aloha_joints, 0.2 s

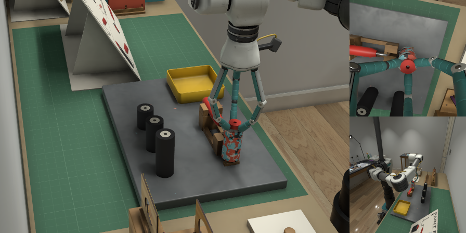R joints 101 27 -79 111 -82 100 -163, 404 2 129, 0 0 -100, 35 94 0, 22, tips 0 -19 199, 16 10 200, -12 8 199. Torso joints 270. Camera 825 937 831, -25 -79 -56, -96 28 2
[1.760, 0.465, -1.380, 1.945, -1.425, 1.753, -2.852, 0.13, 0.000, -0.019, 0.199, 0.016, 0.010, 0.200, -0.012, 0.008, 0.199, 0.270]

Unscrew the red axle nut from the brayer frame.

[1.759, 0.467, -1.380, 1.946, -1.424, 1.753, -2.844, 0.04, 0.000, -0.017, 0.199, 0.013, 0.007, 0.199, -0.011, 0.008, 0.199, 0.269]
